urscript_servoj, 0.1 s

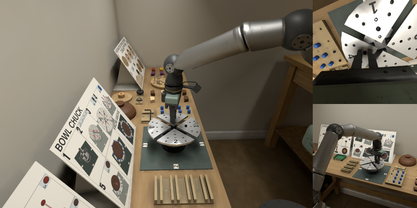R joints -7 51 -33 75 28 63 164, 655 -131 104, 0 0 -100, 23 97 0, 14. Torso joints 498. Base. Camera 715 541 556, 1 -87 -50, -100 0 -2
servoj([-0.1181, 0.8819, -0.5736, 1.3011, 0.4925, 1.1000, 2.8670])
rq_move(222)
set_torso([0.498])
set_base([0.000, 0.000, 0.0000])

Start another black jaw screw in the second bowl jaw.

servoj([-0.1164, 0.8733, -0.5731, 1.2961, 0.4854, 1.1110, 2.8529])
set_base([0.000, 0.000, 0.0001])
